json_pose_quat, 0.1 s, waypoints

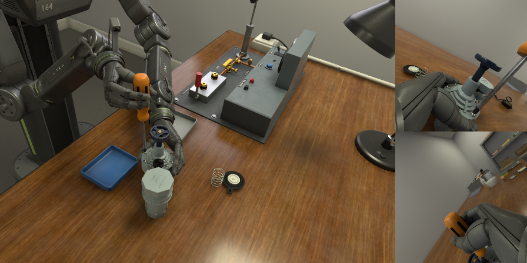R 575 -220 243, 99 14 -9, 14 -99 1, 11, tips 14 28 104, 20 51 105, 5 51 105, -8 36 47, -18 35 42. L 602 -222 70, 8 -95 -31, -100 -8 -1, 71, tips 12 1 104, 18 -87 105, 3 -79 106, -11 -77 103, -23 -77 90. Camera 840 -581 566, -29 69 -67, 87 49 12
{"right": {"position": [0.575, -0.220, 0.243], "rotation": [0.045, -0.737, -0.056, -0.673], "gripper": 0.011, "thumb": [0.014, 0.028, 0.104], "index": [0.020, 0.051, 0.105], "middle": [0.005, 0.051, 0.105], "ring": [-0.008, 0.036, 0.047], "little": [-0.018, 0.035, 0.042]}, "left": {"position": [0.602, -0.222, 0.070], "rotation": [0.394, 0.594, -0.550, 0.436], "gripper": 0.071, "thumb": [0.012, 0.001, 0.104], "index": [0.018, -0.087, 0.105], "middle": [0.003, -0.079, 0.106], "ring": [-0.011, -0.077, 0.103], "little": [-0.023, -0.077, 0.090]}}

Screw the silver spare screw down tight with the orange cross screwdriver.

{"right": {"position": [0.576, -0.218, 0.244], "rotation": [0.045, -0.734, -0.057, -0.675], "gripper": 0.000, "thumb": [0.013, 0.048, 0.096], "index": [0.018, 0.041, 0.101], "middle": [0.004, 0.042, 0.100], "ring": [-0.008, 0.035, 0.049], "little": [-0.018, 0.034, 0.043]}, "left": {"position": [0.601, -0.222, 0.069], "rotation": [0.396, 0.598, -0.548, 0.431], "gripper": 0.055, "thumb": [0.015, -0.019, 0.105], "index": [0.016, -0.078, 0.107], "middle": [0.003, -0.065, 0.105], "ring": [-0.010, -0.076, 0.103]}}
